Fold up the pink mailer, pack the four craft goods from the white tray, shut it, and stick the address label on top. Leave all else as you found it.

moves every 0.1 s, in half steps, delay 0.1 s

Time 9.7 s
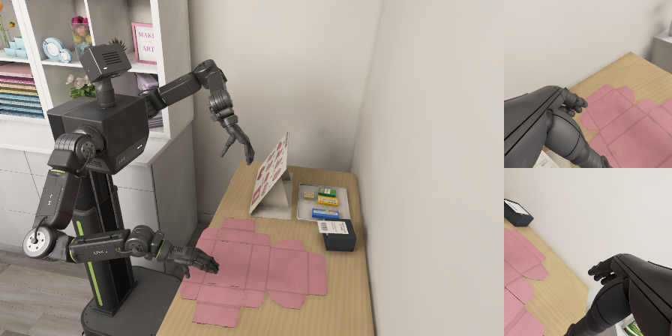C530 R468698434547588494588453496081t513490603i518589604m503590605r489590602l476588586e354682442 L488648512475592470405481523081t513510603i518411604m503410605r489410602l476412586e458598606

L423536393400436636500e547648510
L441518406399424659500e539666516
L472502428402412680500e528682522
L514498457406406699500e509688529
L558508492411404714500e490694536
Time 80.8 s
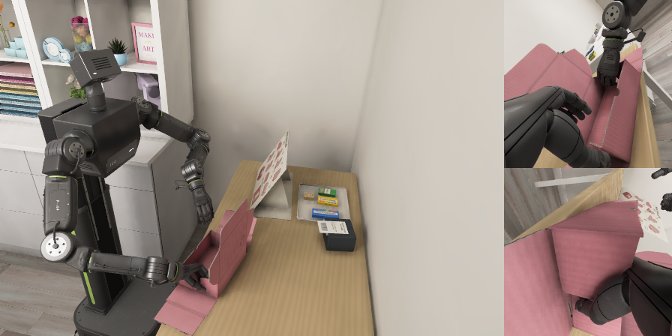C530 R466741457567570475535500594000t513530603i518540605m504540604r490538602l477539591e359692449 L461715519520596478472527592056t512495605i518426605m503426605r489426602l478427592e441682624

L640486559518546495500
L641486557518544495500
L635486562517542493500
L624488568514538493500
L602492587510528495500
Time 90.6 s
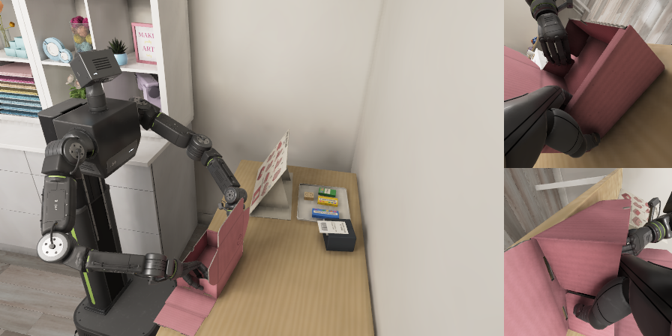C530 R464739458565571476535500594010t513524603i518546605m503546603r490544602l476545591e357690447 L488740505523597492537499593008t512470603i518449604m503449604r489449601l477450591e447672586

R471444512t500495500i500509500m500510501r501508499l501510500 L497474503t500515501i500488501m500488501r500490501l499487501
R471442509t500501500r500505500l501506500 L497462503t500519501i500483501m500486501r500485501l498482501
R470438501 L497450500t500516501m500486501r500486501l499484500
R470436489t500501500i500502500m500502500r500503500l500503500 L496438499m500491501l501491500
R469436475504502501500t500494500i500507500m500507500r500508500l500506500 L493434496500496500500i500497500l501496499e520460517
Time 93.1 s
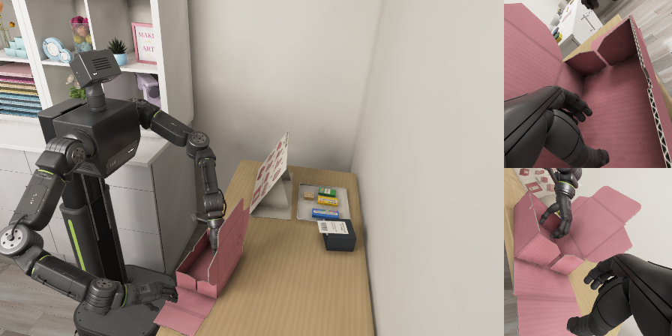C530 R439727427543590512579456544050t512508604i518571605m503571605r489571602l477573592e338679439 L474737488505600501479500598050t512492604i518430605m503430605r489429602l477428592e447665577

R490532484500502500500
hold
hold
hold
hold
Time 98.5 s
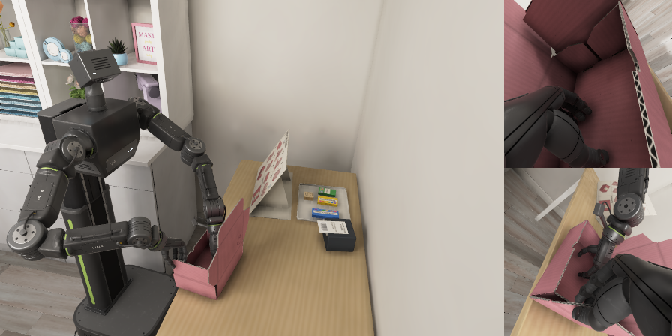C530 R444715458525595482555501583003t513521604i519535603m504538605r489541603l477542592e350672435 L473743488505600500481501598051t512492604i518428605m503429605r489429602l477428592e443672574

R481482446507502495500t500496500i502509501m501509500r501506499l500507500
R481472443507504495500t500490500i502518502m500516501r500515501l500514500 Li500500501
R486462440507506495500t500498500i500514502m500509500r500507500l500507500 Lt505499500
R507462434504510493500t500497500i499513501m500510500r500509500l501506500 Li500501500
R532468433502512491500t500495500i499512501m500510500r500507499l501508500 Lt505499501
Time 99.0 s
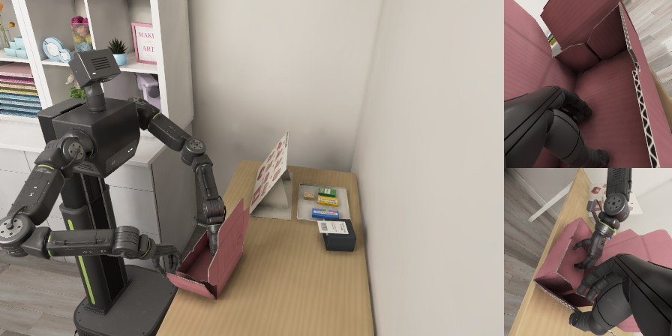C530 R440710447529595486557494582023t513514604i520550605m504551605r490552603l477554592e344666432 L473743488505600500482501598051t512492604i518428606m503429605r489429602l477428592e443672575

R554482425499514489500t500489500i499516500m500512500r500513500l501511500 Lt502496501i499500500m500501500
R562492416498512487500t500484500i498518500m499516500r500516500l499519500 Lt501491500i500503500m500503500
R537500402498510490500t500488500i498514500m499514500l499516499 Lt501492500i500502500m500502500
R509504396498506493500t500494500r500510499e520504501
R492504418t500501500m500505500 Lt501494500
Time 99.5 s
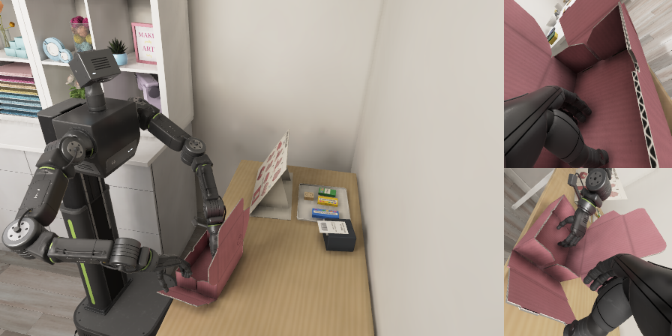C530 R449707430534593484563490577059t513500604i518572606m503570605r490570602l477574592e349669433 L473743488505600501481500598050t512492604i518427605m503431605r489429602l477428592e443672574

R490504451t500504500r500503500 Lt501495500i500502500
Rt500505500 Lt501496500m500499500
Rt500504500 Lt501497500i500501500
Lt501498500
hold
hold
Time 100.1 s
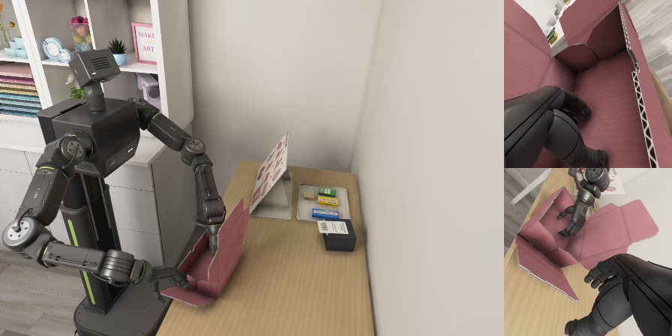C530 R447708422535592484563490577056t513505604i518573606m503573605r490574602l477574592e350668433 L473743487505600501481500598051t511492604i517428605m503431605r489429602l477428592e443672574

hold
R503500500 Lt501498500i500500501
hold
Lt501499500m500499500
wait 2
R493536478
R486570458
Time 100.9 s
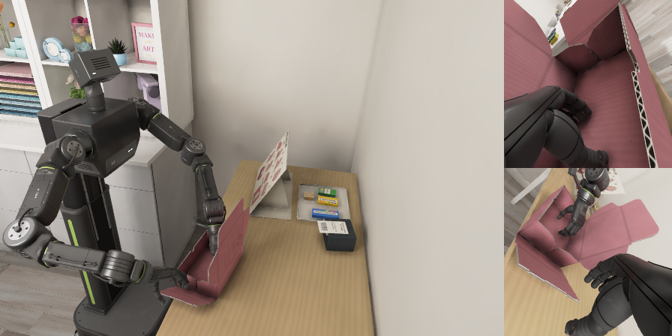C530 R448708422535592484563490577056t513505604i518573606m503573605r490574602l477574592e350668433 L473743487505600500481501598051t511493604i517428605m503430605r489429602l477428592e443672575

R486596458
R493598478
R504572511
R514538539500500500500
R522502557504498495500
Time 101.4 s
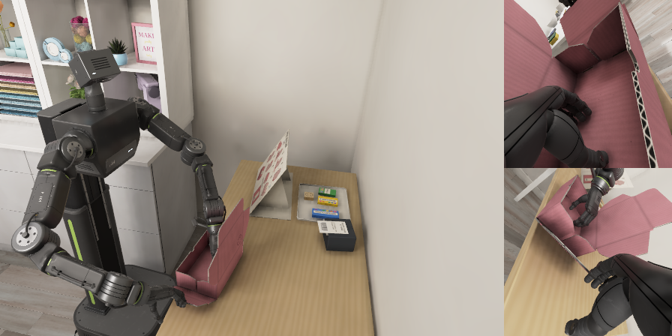C530 R446723417535592484563489577056t513505604i518573606m503573605r490574602l477574592e353675436 L473743487505600500481501598051t511493604i517428605m503430605r489429602l477428592e443672575

R526484571508494494500i501505499
R532474576511490494500i502509499m501505500
R532466573512488492500i502508499m500504500
R532470573515488489500i502507500m500501500e509508505
R531478574516488488500i502505500
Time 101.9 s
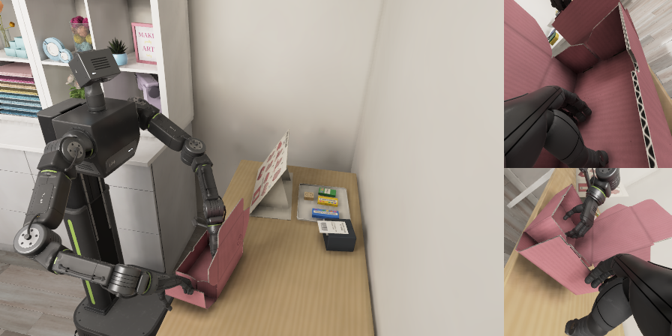C530 R451720428539591490560483578056t513505604i517573605m504574605r490574602l477574592e353677437 L473743488505600500481501598051t511492604i517428605m503430605r489429602l477428592e443672575

R531490577519488487500m500499500
R532498576519488487500i501499500
R531510574522488487500i500498500
R530522572523490486500
R527534566523492486500i500499500
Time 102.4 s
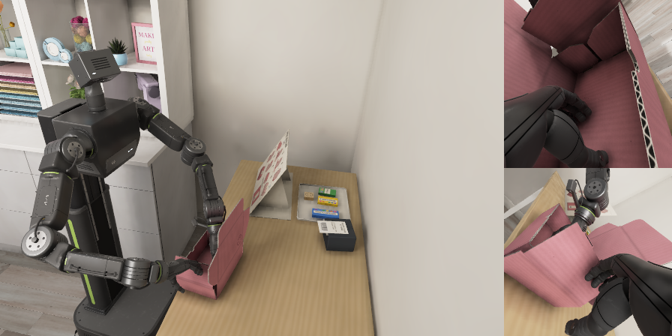C530 R457718443547588504552468580057t513505604i518575605m504574605r490574602l477575592e356681440 L473743487505600500481501598051t511493604i517428605m503430605r489429602l477428592e443672575

R525544562522494487500t500503500i500496500m500497500r500497500l500498500
R521546552t500509500i500491500m500492500r500492500l500493500
R517546544t500512500i500487500m500488500r500488500l499490500
R515540534499498504500t500511500i500495500m500488500r500489500l499492499
R512536526491498511500t500503500i500495500m500495500r500495500l499495499
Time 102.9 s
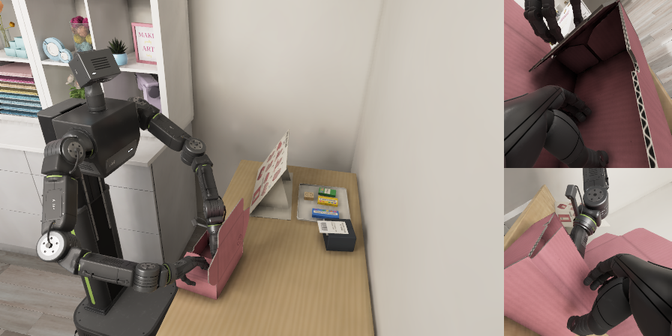C530 R462725455554583517546454577042t513512605i517566605m504567605r490567602l478567593e360690447 L473743487505600500481501598051t511493604i517428605m503430605r489429602l477428592e443672575

R508528515483496517500t500499500i500497500m500497500r500497500
R506524511479494521500t502507499r500496500l500496500
R508520507475494523500t503510499
R506516502473494524500t503511499i500499500
R506518500473492524500
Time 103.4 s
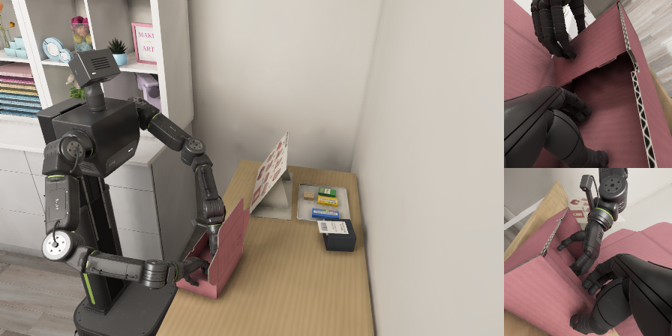C530 R463730458545589510547467582035t511513604i517561605m504560605r490559602l477560592e364689447 L473743487505600500481501598051t511493604i517428605m503430605r489429602l477428592e443672575

R507518498473492524500t503510499
R505516497481494518500t503510499i500498500
Rt503512498i500495499m500497499r500499500l500499500
R503506500495500506500t502513498i500494499m500496499r500498500l500497500
Rt502513497i500494499m500495498r500497500
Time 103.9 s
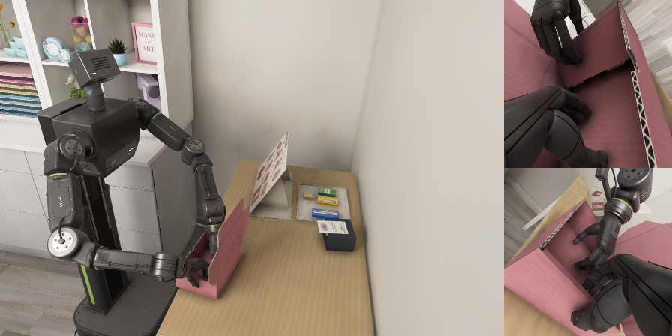C530 R463733457532595498547485587031t512517604i517560605m504560605r490557602l477559592e369685446 L473743487505600500481501598051t511492604i517428605m503430605r489429602l477428592e443672575

R502504501t502514497i500494499m500495499
Rt502515497i500494499
Rt502516497i500494499
Rt502514497i500496499m500498499
R502506501499498502500t502510499i500498500m500499500
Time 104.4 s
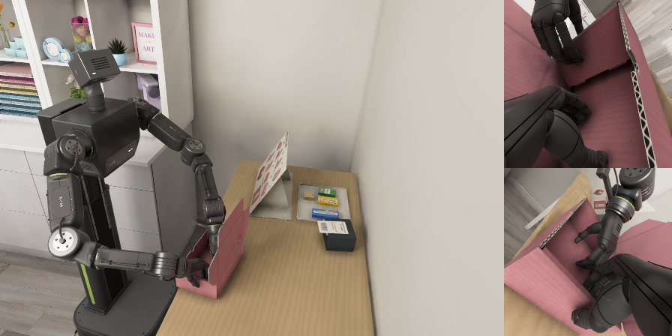C530 R463733457531595497547487587026t512519604i517557605m503558605r490555602l477557592e369685446 L473743487505600500481501598051t511493604i517428605m503430605r489429602l477428592e443672575

R507518501489494509500t502507499i500499500m500501500
R511530499478492516500t502508499i500498500m500499500
R515540498473490522500t503519495i500493498m500496499r500497499
R514540496473490522500t503523493i500491498m500495499
R511530496481490515500t503526492i500490498m500494499r500496499l500499500
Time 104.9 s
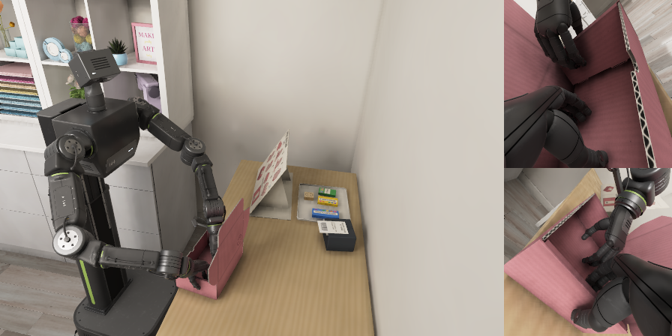C530 R464736456525596491545497589025t513519604i517557605m503557604r490555602l477557592e373684447 L473743487505600500481501598051t511492604i517428605m503430605r489429602l477428592e443672575

R507522498t502525492i500492498m500495499r500497499l500497500
R505520497497494503500t502525491i500491498r500497499
R504520495503496500500t502527490i500489497m500495499
R504518493508496499500t502528490 Lt502499501
R502518491514498496500t502529489i500488497
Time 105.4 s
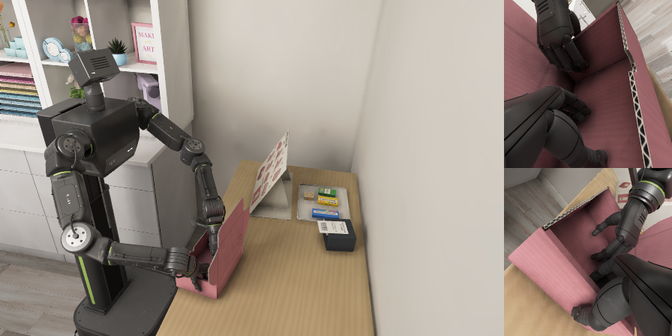C530 R465738456521597485540506592020t514521604i518554604m503554604r489552601l477554592e378683448 L473743488506600500481501598050t511491604i517427605m503430605r489429602l477428592e443672574

R501516490518496495500
R501514490524494491500t502529488i499487496m501494498 Lt502498500i501502500
R499512489528492490500
R499510489530492489500 Lt502497500
R499510492529494488500 Lt502498500
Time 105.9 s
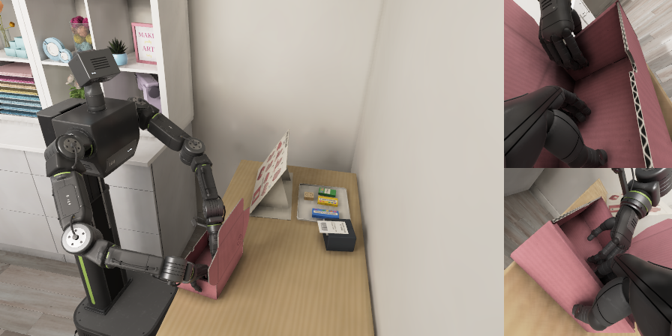C530 R465738455525597498536492593018t514524603i517555605m504555605r489553602l477554592e378684449 L473743488506600500481501598050t511491604i517427605m503430605r489429602l477428592e443672574

R499508492525494490500
R500506494519496493500t502524490i500484494m500492496
R501506496512498495500t502523491m500491496r501494498l500498500 Lt502499500
R501506498503500500500 Li501501500
R503508500493502502500e497494495 Lt501499501
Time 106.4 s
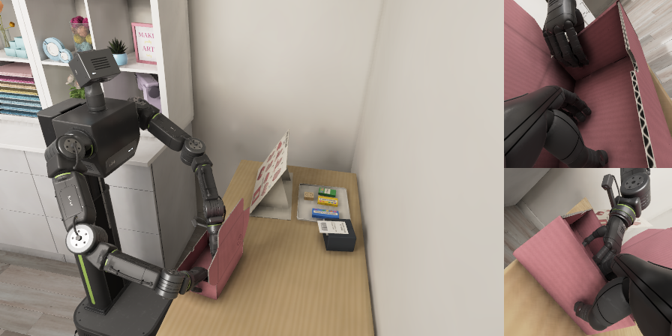C530 R464738454531594514531476592016t514527602i518556605m504556605r489555602l477555592e380685451 L473743488505600500481501598051t511492604i517427605m503430605r489429602l477428592e443672574

R503508503486504507500
R503510505483506507500
R503510505482506508500
R505512504481506507500
R505512504479506508500
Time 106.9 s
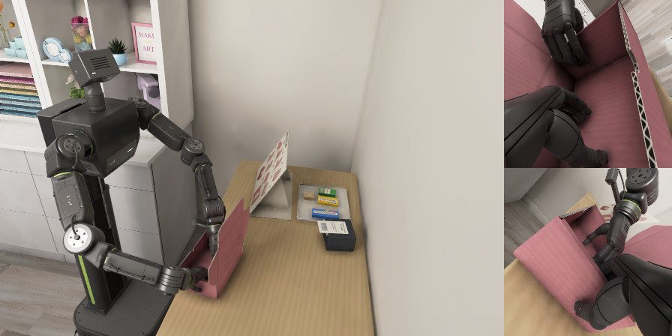C530 R464738454529596506534484593014t515528602i518554604m504555604r490554602l477553592e378684449 L473743488505600501481500598051t511492604i517427605m503430605r489429602l477428592e443672574

R505514504479506508500
R505516504481506510500t501522491m500494498r500496499l500501500
R506516502482506508500 Li500501500
R504516501486506507500t501523490i499487496r500497500
Rt502525489i499488496r500498500
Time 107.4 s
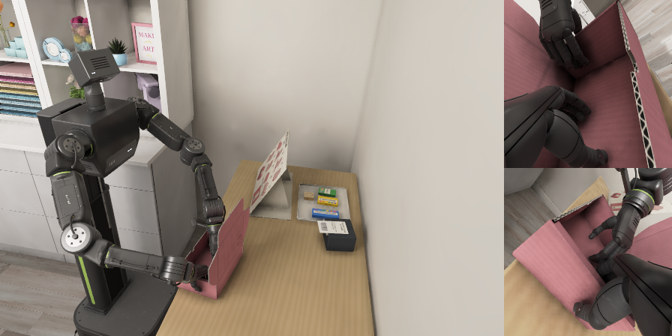C530 R465738454524597493538498593014t515526603i518553604m504553603r490552601l477553592e378683448 L473743488506600501481500598050t511491604i517427605m503430605r489429602l477428592e443672574

hold
hold
hold
R503514497502500501500
R503512497506498500500
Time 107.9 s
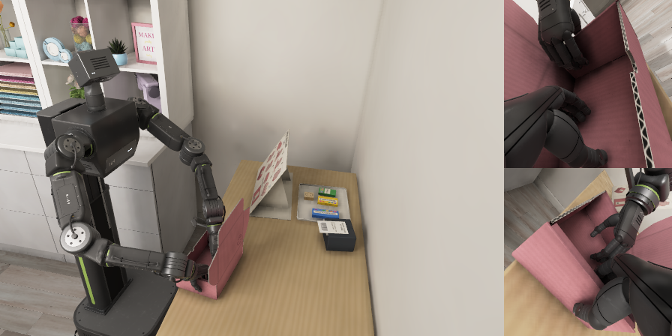C530 R465738454523597489539501592015t514526603i517553604m504553603r490552601l477554592e377683447 L473743488506600501481500598050t511491604i517427605m503430605r489429602l477428592e443672574

R503510497508498499500
R503508497510498498500
R503506497510498498500
R503504497508498497500
R501502498508498497500
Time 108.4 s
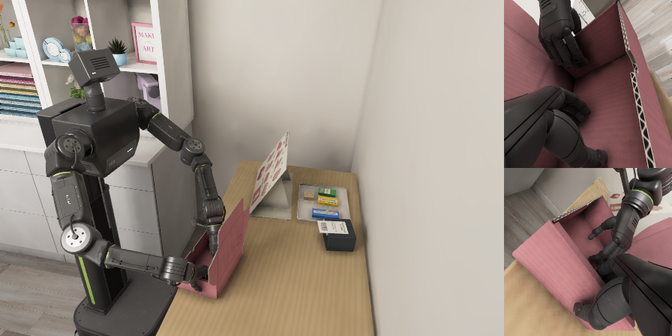C530 R464738454524597495537495593014t515526603i517553604m504553604r490553602l477554592e378683448 L473743488505600501481500598050t511492604i517427605m503430605r489429602l477428592e443672574

R501502498508498497500
Rt501524490i500487496r500496499l500499500
R503502500504500498500
Li501500501
hold
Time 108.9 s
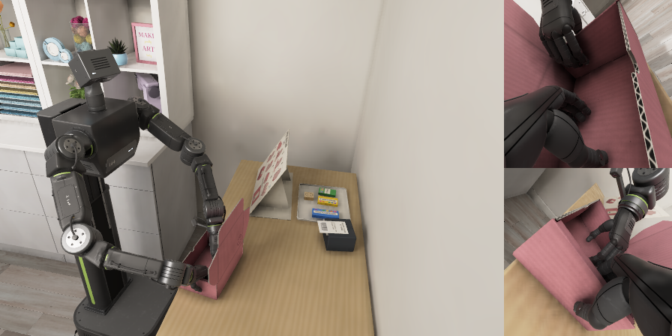C530 R464738454526597500536490593013t515527603i518553604m504553604r489553602l477553592e378684448 L473743487505600501481500598051t511492604i517428605m503430605r489429602l477428592e443672574

hold
Lt502498500i501501500
Lt502497500
Lt502496500
Lt501497500
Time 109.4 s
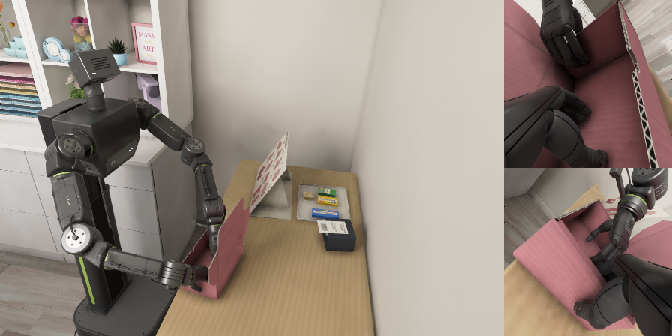C530 R464738454526597500536490593013t515527603i518553604m504553604r489553602l477553592e378684448 L473743488505600501481500598051t511492604i517428605m503430605r489429602l477428592e443672574

R503500500504500498500
R503500500507498498500 Lt501498500
R503500500508498497500
R503498500510498495500t501522491m500495498r501495499l500501500
R502498501510498495500 Lt501498501i500500501
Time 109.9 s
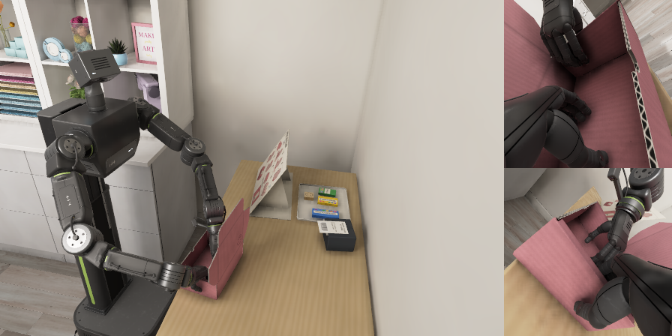C530 R464738454527596503535487593011t515528602i518552604m504553604r489552602l477553592e378684449 L473743487505600500481501598051t511493604i517428605m503430605r489429602l477428592e443672574

R502498501512498495500
R502496501512498495500
R502496501512498495500r500497499l500499500
R502496501511498496500 Lt502495500i501501500
R502494501510498495500 Lt502493500i500502500m500501500
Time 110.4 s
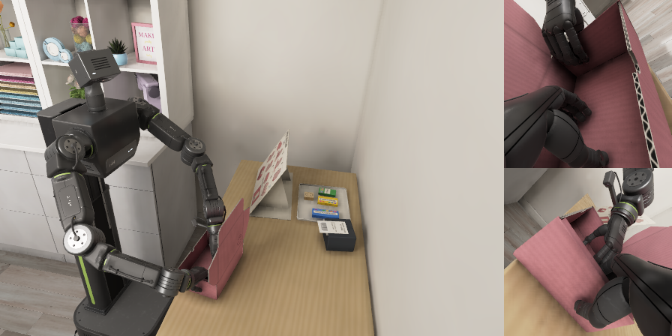C530 R464738453530595511533479592009t515529602i518550604m504551603r490551602l477553592e379685449 L473743487505600500481501598051t511493605i517429605m503430605r489429602l477428592e443672574

R502494501510498495500 Lt502492500
R502494501510498495500t501520491
R502494501508498497500t501524490i499486495m500492498r500494498l500497499 Lt501494500i500502500
Lt501495500i500501500
Ri499487495m500493498 Lt501496500m500499500
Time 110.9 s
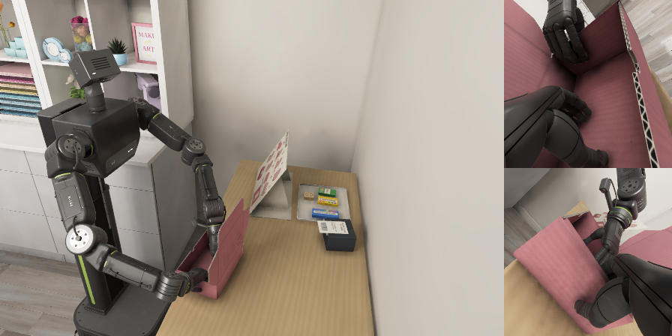C530 R464738453532593517531473591006t515530602i518547603m503549603r490550602l477552592e380685450 L473743487505600501481500598051t511493604i517428605m503431605r489429602l477428592e443672574

Rt502524489i499490496m500496499 Lt501497500
Rr501496498 Li501500500
hold
Lt501498500
R505496504494502500500
R505498507489504504500m501496497 Li500500501
R505500507483506507500
R505500507481506507500r500497499
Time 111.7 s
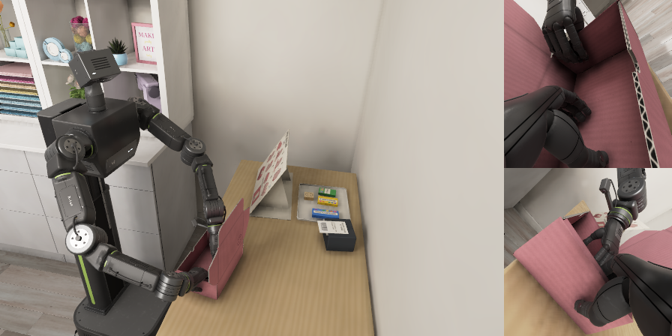C530 R464738453531594515531475592005t515530603i517546604m503548604r490548601l477551591e380685450 L473743487505600501481500598051t511493604i517428604m503430605r489429602l477428592e443672574

R505502507481506507500m500496498
R505502507481506507500
R505504507481506507500m500497499
R506504505481506507500t502525488
R508506507481506507500
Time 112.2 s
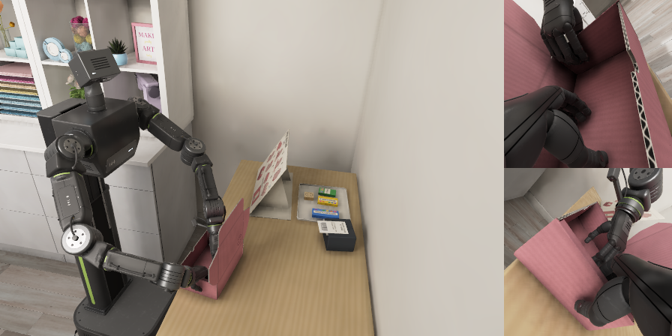C530 R464738453527596502535488593005t514530603i517546604m504548603r490548601l477550591e378684448 L473743487505600500481501598051t511493604i517428605m503430605r489429602l477428592e443672575

R508506507482506508500
R506506505
hold
hold
hold
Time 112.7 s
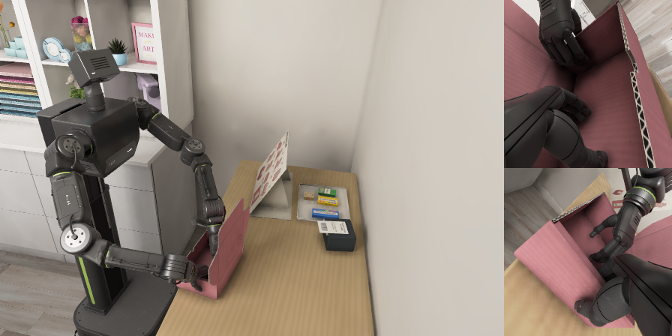C530 R464738454523597491539499592004t514529603i517546603m504547603r490548601l477550591e377683448 L473743487506600500481501598051t511493604i517428605m503430605r489429602l477428592e443672574

L498512506
Rt501521491i500494497m500499500 L498492506e504504511
R503504503t501518493i500495498r500499500 L500464506e513494522
Rt500515494i500497498m499500500 L499430504e525474530
R496502502t501513496i499496499m500499500l500501500 L499398504t501501500i501502500
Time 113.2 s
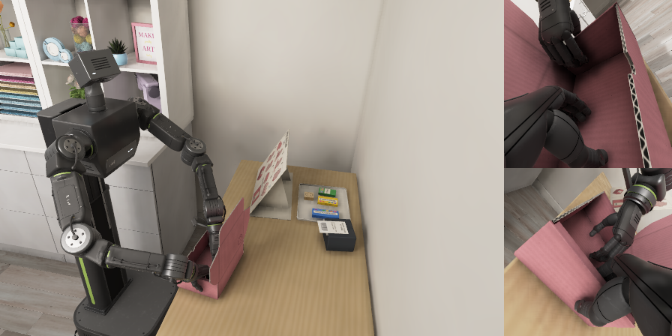C530 R465738454522597491539499592005t514530603i518547603m504548603r490548601l477550591e378683448 L473743488505600501481500598050t512491604i517428605m503430605r489429602l477428592e443672576

Rt500511496i499496499 L496382507
R494500500i500496499 L495376512
Rt501510496m500499499 L489378522
R497498503t501509497i500496499 L481380534
R508498515499496502500t502511497i500494498m500496499l500501500e517494504 L474386549e531438562
